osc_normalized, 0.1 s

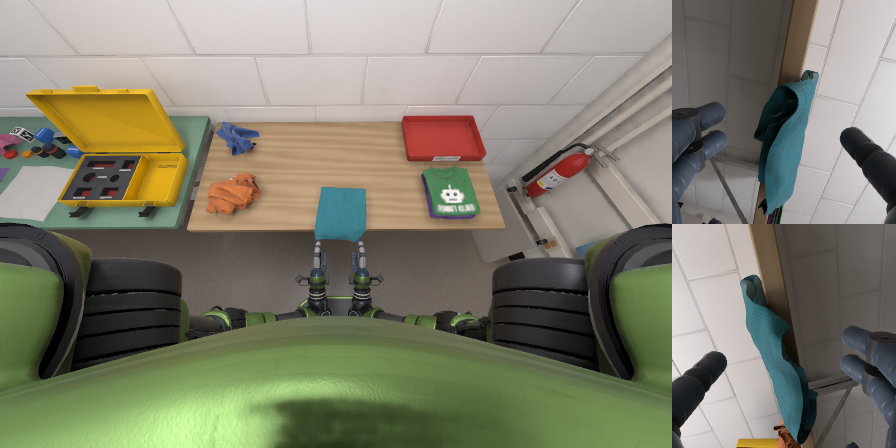R 351 -86 -2, 99 6 -14, -14 9 -99, 85, tips 0 -52 145, 12 50 147, -12 50 147. L 351 61 -2, 99 -4 -14, 14 10 99, 84, tips 0 51 146, 12 -50 147, -12 -50 147. Base. Head 0 66. Camera 90 0 839, 41 0 -91, 0 -100 0

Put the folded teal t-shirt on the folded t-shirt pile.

[0.026, 0.003, -0.004, 0.000, 0.000, 0.000, -0.24, 0.000, 0.016, 0.000, 0.000, -0.014, 0.000, 0.000, -0.013, 0.000, 0.023, -0.001, -0.007, 0.000, 0.000, 0.000, -0.23, 0.000, -0.010, 0.000, 0.000, 0.007, 0.000, 0.000, 0.007, 0.000, 0.000, 0.000, 0.000, 0.000, 0.000]
